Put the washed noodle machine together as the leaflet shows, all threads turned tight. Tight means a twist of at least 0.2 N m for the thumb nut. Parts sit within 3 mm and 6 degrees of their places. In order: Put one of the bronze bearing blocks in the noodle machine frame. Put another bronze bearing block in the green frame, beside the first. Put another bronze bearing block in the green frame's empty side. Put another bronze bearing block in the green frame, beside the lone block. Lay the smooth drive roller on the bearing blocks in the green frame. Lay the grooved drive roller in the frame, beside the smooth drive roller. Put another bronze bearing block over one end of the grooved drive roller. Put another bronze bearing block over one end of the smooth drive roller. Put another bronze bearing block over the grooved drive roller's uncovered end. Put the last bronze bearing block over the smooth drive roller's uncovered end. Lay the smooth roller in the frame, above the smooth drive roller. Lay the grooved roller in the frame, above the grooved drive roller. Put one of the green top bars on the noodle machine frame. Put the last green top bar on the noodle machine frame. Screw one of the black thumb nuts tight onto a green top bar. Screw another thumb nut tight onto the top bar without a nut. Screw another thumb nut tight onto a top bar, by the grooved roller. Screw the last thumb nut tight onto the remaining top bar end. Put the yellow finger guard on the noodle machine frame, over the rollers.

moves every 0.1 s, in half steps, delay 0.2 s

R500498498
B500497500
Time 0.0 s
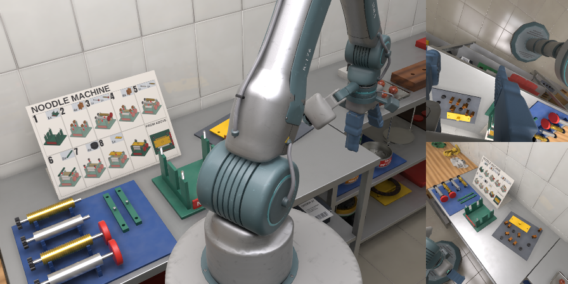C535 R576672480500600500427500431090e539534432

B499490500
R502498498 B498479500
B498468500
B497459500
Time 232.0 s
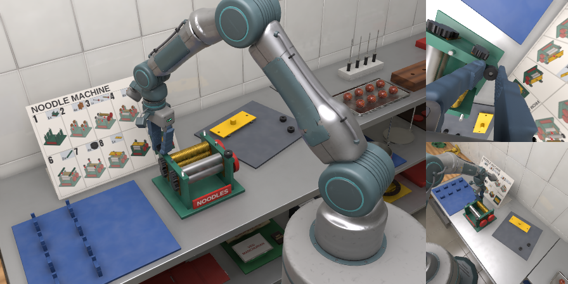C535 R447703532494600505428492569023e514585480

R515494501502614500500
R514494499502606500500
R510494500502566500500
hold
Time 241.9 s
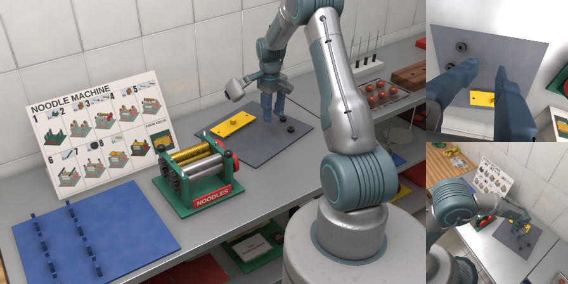C535 R537714581499600500423499437035e552587506

R558536527500466498500
R538530517502480498500
R522524510502492498500
R509512502
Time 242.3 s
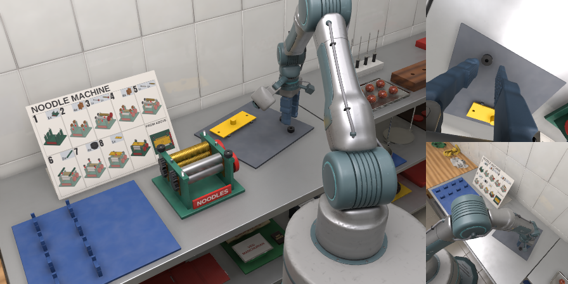C535 R553723589499600499446499416035e560595516

hold
hold
R500496498
hold
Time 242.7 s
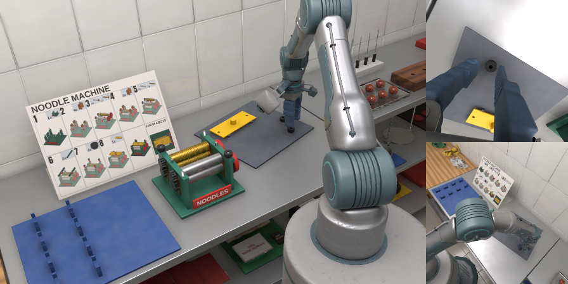C535 R555726590500600499447499415035e561598518

hold
R499496496500498500500
hold
R499506496
R500520498
R499530496502500500500
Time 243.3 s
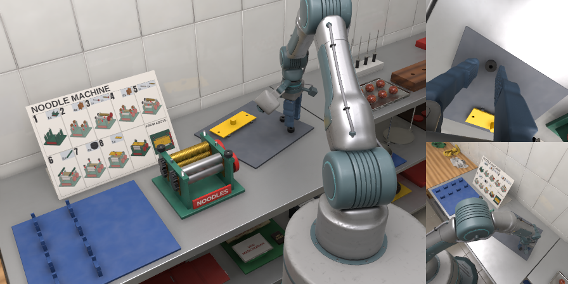C535 R555726590500600499448499415035e561598518

R499532496
R499526496
R500514500
R502504502
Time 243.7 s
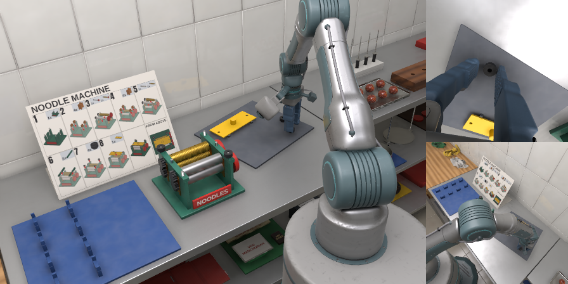C535 R555732589500600500448500415035e561601520

R502500500
hold
hold
hold
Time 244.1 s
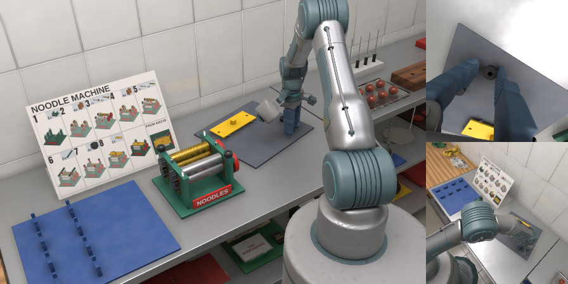C535 R555734590500600500448500415035e561603521

hold
R499496494
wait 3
R500498498500500500465
hold
hold
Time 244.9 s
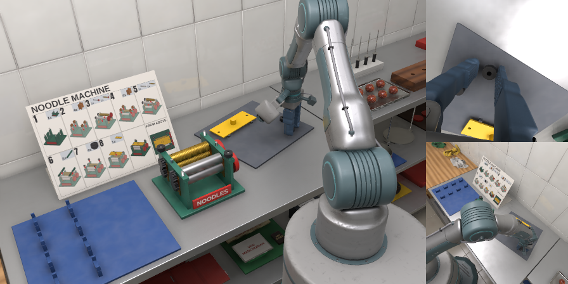C535 R555734590500600500448500415035e561602521

hold
hold
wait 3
R499486496
R495476495500494500500
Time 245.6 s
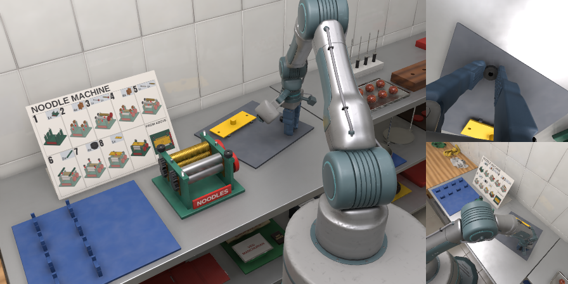C535 R555734590500600500448500415023e561602521

R481464485500480500500
R462456475500462500500
R444446462500440500500
R428444453500424500500
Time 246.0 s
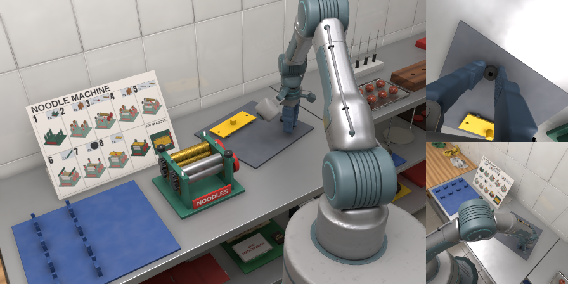C535 R553730588500600500454500411023e560600519

R420446447500414500500
R418448445498406500500
R418450445498402500500
R418452445498400500500
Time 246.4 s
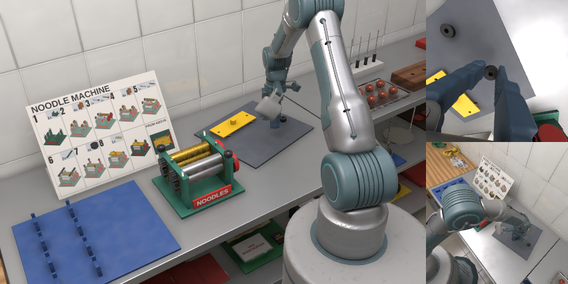C535 R538719579500600501506501400023e553590509

R416454445500398500500
R416454445500398500500
R416456445500400500500
R414458446498402500500
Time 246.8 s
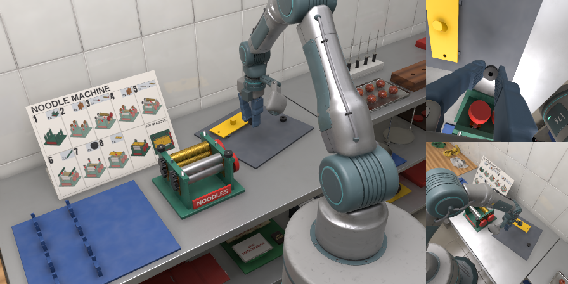C535 R520709568500600500573500431023e545582499

R413460444498406500500
R416462445500414500500
R425468450500430500500
R438476457500448502500
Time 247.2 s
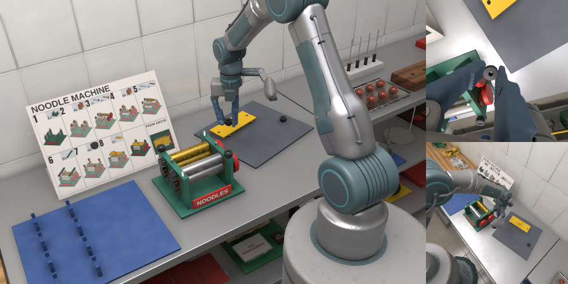C535 R502701557500600500600500498023e539578490

R453488471498468502500
R469498480498484502500
R484502489
hold
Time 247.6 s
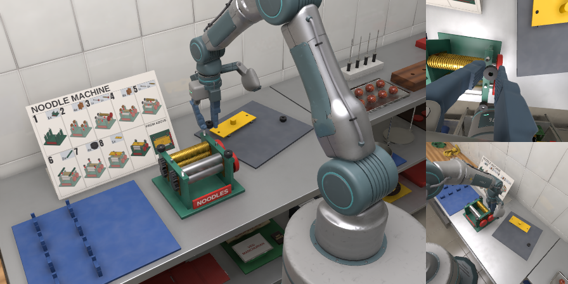C535 R489696548500600501593499537023e534576484

hold
hold
hold
hold
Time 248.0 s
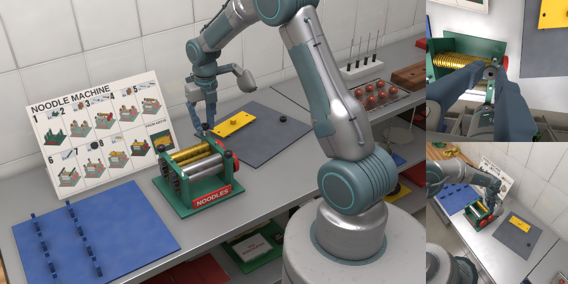C535 R485696546500600500591500541023e533577484

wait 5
R500506508
R495514517
R495516517
R498512509502502500500
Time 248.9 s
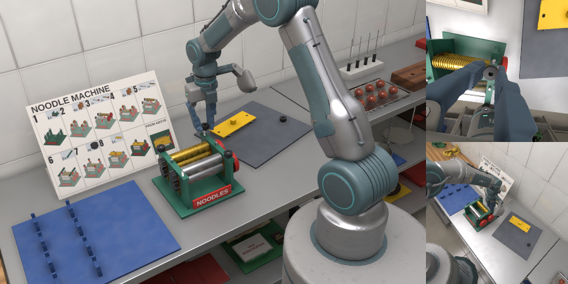C535 R485697548500600500591500541023e533577484

R500506502502510500500
R501504496502520500500
R503504495500532500500
R503504493500542500500
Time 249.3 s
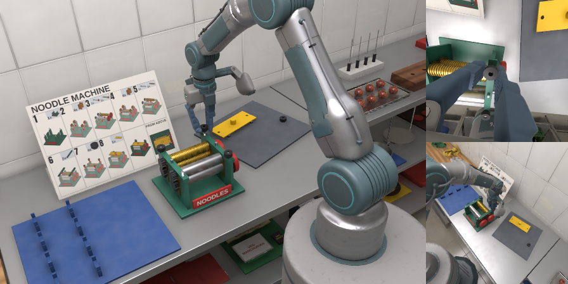C535 R484700550500600500593500536023e531579487

R502504491500554500500
R500502492500558500500
R501500494500538500500
R501498496500514500500
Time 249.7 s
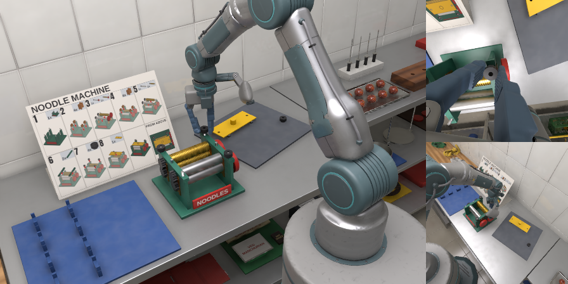C535 R485701549500600501600500507023e531579487

R502498498
hold
R502498498500502500500
R502500498500510500500
R501504496500522500500
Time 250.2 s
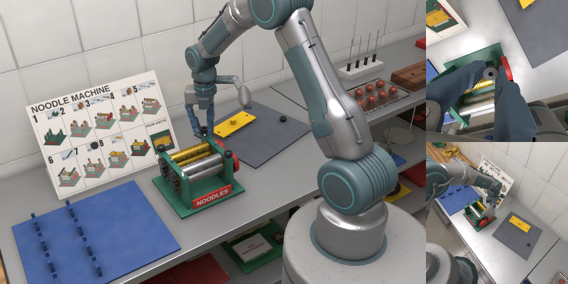C535 R485702548500600501599500490023e531579487

R499506494500542500500
R498504492500562502500
R496502491500586502500
R494502489500606502500
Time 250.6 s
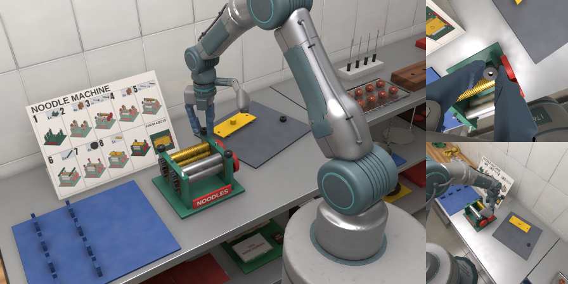C535 R485702548501600500597499478023e530580487

R492502491500616502500
R490502492500618502500
R491502494500618502500
R489502498500618502500
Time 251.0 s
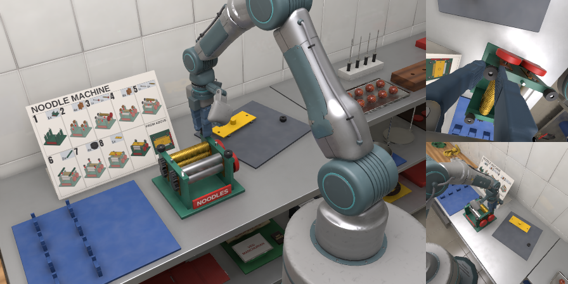C535 R483703546501600500552500415023e530580486

R490502500502618502500
R490502502502618502500
R491502504502616502500
R493502505502616502500
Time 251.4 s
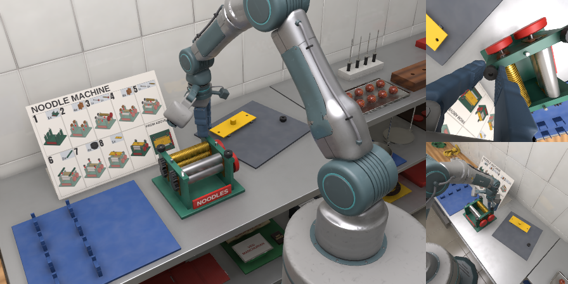C535 R481703546501600500467500406023e528580487

R495502507502618502500
R498502509502618502500
R500502510502618502500
R502502510502618502500
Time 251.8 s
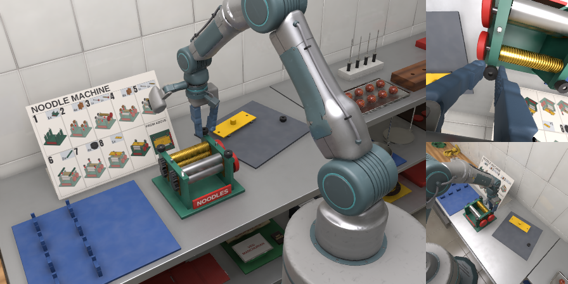C535 R479703548500600500406500465023e528581488

R506502509502618500500
R507502507502618500500
R509502506502618500500
R511502504502618500500
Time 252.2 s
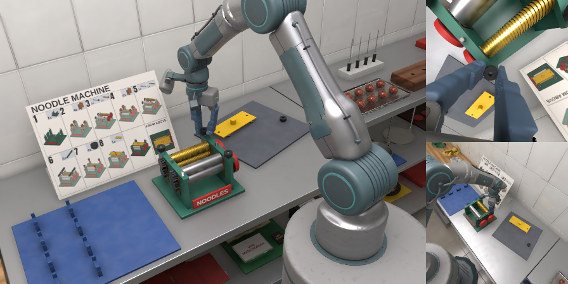C535 R479703550500600500413500550023e527582489

R513502502502618500500
R512502500502616500500
R511502496502616500500
R511502494500610500500
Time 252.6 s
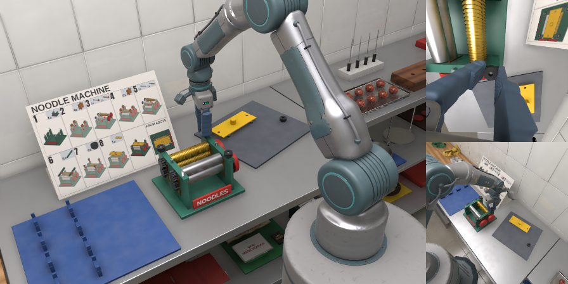C535 R481703552500600500484500599023e529582490

R507502495500570500500
hold
R502502498500504500500
hold
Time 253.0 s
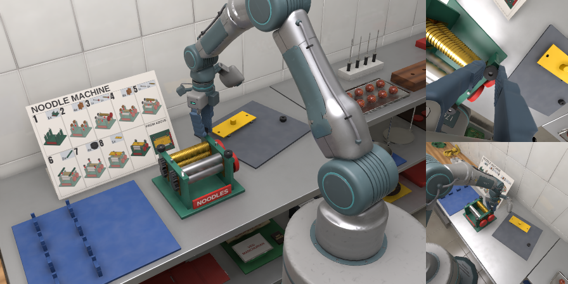C535 R483703551500600500553500585023e530581489

hold
R502502498500500500511
hold
hold
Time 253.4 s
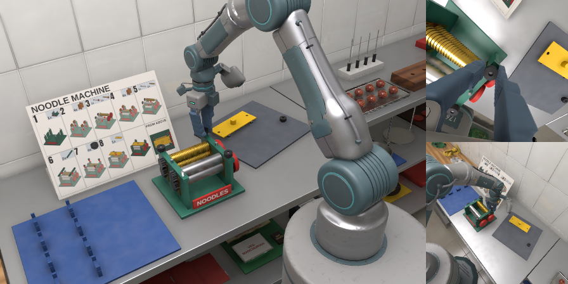C535 R483703551500600500555500584023e530581489

hold
R500496498502492500500
R496494503502454500500
R493494507504412497500
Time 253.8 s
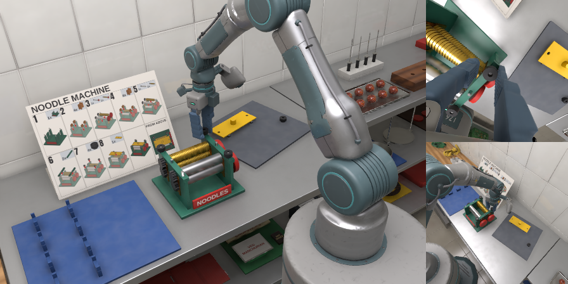C535 R483703551500600500555500584034e530582489

R489496506504392497500
R486498501504390499500
R487498494504390501500
R488496490505390503500
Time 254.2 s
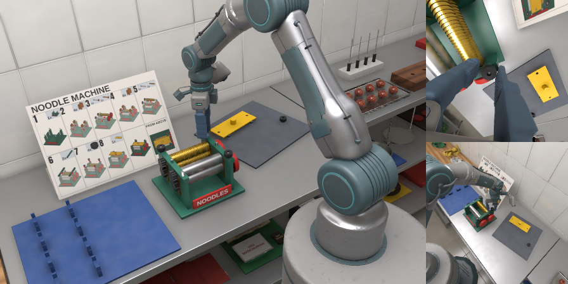C535 R482703553501600502503498600034e529582489

R490496490503390504500
R489498488503390504500
R493498485501390504500
R497498484501390504500
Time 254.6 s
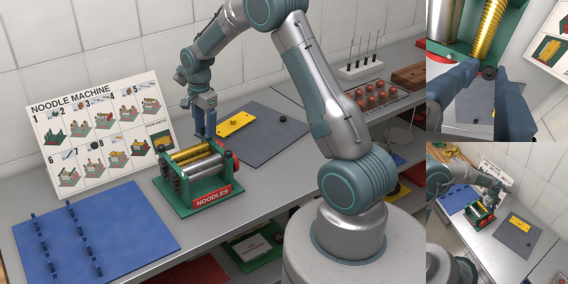C535 R479703551497600504429495570034e529581488

R499498484501390504500
R501496484499390504500
R505496483498390502500
R509498484498390500500
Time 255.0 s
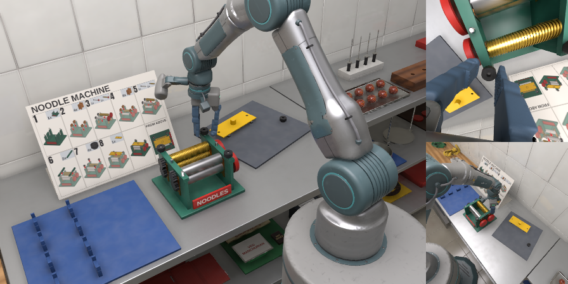C535 R478703549493600501400493505034e529581488

R511498486500388498500
R514498489500388498500
R515498491500390500500
R515498495498390500500
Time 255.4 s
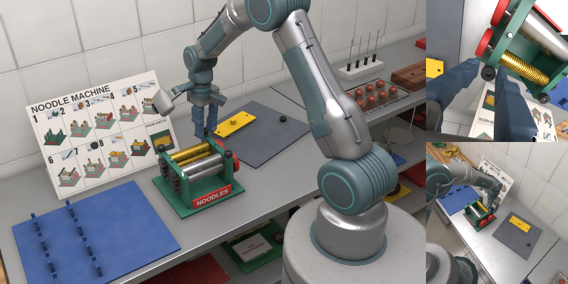C535 R479703545495600494437492423034e529581488

R518498496500390498500
R516498501500390498500
R515498503500390498500
R514498507500390498500
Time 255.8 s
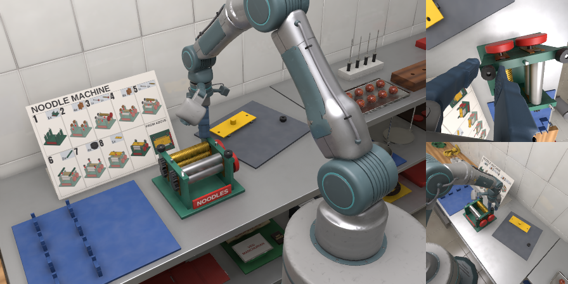C535 R482703545500600492505492400034e529581489

R512498510500390500500
R510498510500390500500
R507496513502390500500
R505496513502396498500
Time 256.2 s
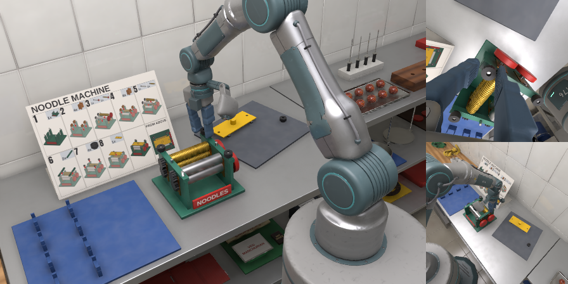C535 R485703546507600495583491445034e528582489

R500498508502424498500
R496498503500454500466
R498498500500478500500
hold
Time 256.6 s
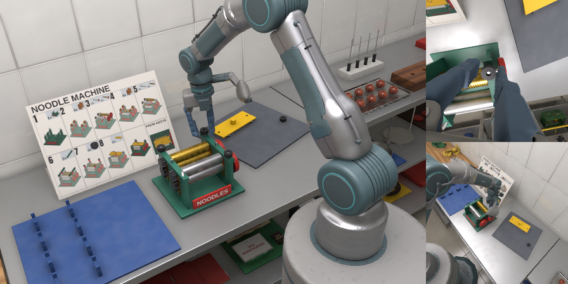C535 R486703549509600501599491514034e528581488

hold
hold
hold
R504496497500510500500
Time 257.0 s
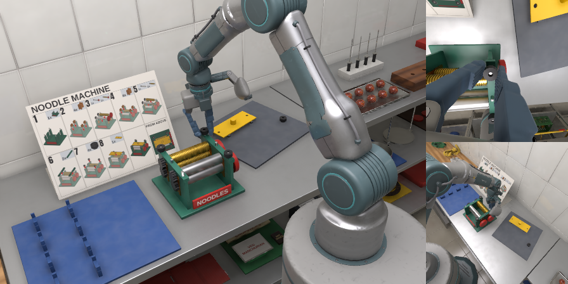C535 R485703549509600502597491524024e528581488

R503496493500548500500
R502498487500590500500
R499498486500610502500
R497496486500614502500
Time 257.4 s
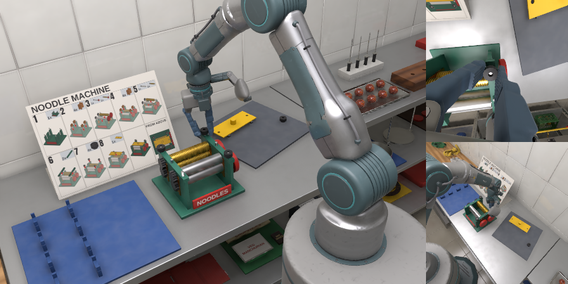C535 R485703549509600501599491509024e528582488

R495496487500612500500
R493496487500612500500
R492496489500614502500
R490496492500614502500
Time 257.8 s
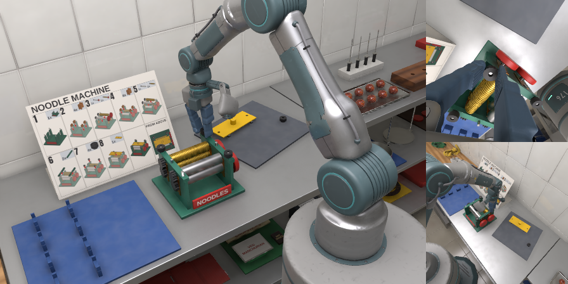C535 R484703546507600495573492432024e528582489

R489496494498612502500
R489496496498612502500
R490496500500612502500
R490496502500614502500
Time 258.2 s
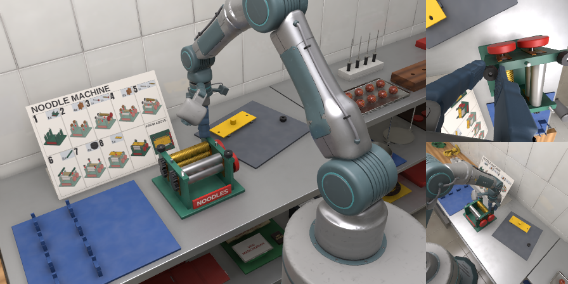C535 R482703546500600492497492400023e529582489

R491496504500614502500
R493496505500612502500
R495496507500612502500
R498496509500614502500
